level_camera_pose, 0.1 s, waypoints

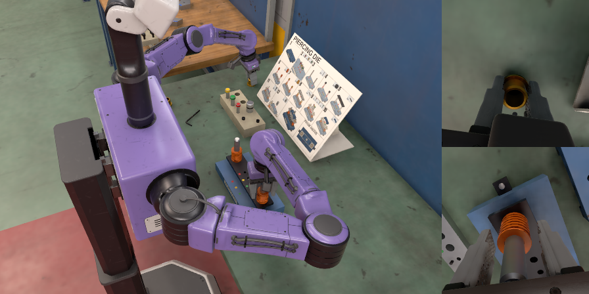R 122 978 767, 1 100 1, -99 1 -14, 52. L 130 1053 1445, 18 98 7, 39 0 -92, 28. Base. Camera 1077, 0 71 70, 100 1 0
R530744442501600501401501486052 L532763611518598507539500408028 B500500500

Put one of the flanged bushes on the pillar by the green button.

R530743442500600500401500485052 L532762611518598508539500408001 B500500501
